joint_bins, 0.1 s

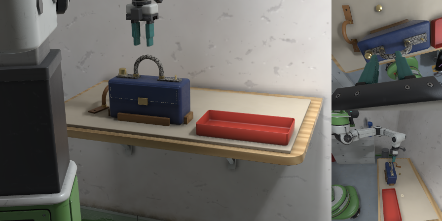R joints -20 88 86 101 -89 -94 129, 716 -239 267, 0 -1 -100, -51 -86 0, 38. Torso joints 434. Base. Camera -962 -239 595, 95 -4 -32, -5 -100 -3

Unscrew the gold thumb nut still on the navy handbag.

117 128 129 133 128 130 149 104 127 128 128 128
